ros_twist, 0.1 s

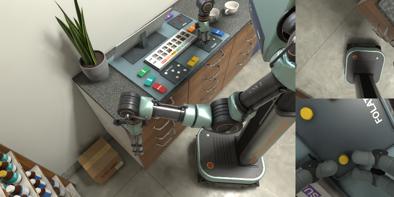R 234 -414 40, -2 5 -100, -31 95 5, 16, tips 0 -17 129, 12 16 131, -12 16 130. L 522 241 124, 0 0 -100, 0 -100 0, 126, tips 0 75 145, 12 -74 147, -12 -74 147. Base. Camera 358 592 918, 16 -55 -82, -99 -9 -13

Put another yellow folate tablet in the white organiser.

right_twist: {linear: {x: -0.002, y: -0.011, z: -0.060}, angular: {x: 0.00, y: 0.00, z: 0.00}}
right_gripper: {position: 0.016}
right_thumb: {thumb_x: 0.000, thumb_y: 0.000, thumb_z: 0.000}
right_index: {index_x: 0.000, index_y: 0.000, index_z: 0.000}
right_middle: {middle_x: 0.000, middle_y: 0.000, middle_z: 0.000}
left_twist: {linear: {x: 0.000, y: 0.000, z: 0.000}, angular: {x: 0.00, y: 0.00, z: 0.00}}
left_gripper: {position: 0.126}
left_thumb: {thumb_x: 0.000, thumb_y: 0.000, thumb_z: 0.000}
left_index: {index_x: 0.000, index_y: 0.000, index_z: 0.000}
left_middle: {middle_x: 0.000, middle_y: 0.000, middle_z: 0.000}
cmd_vel: {linear: {x: 0.000, y: 0.000}, angular: {z: 0.00}}
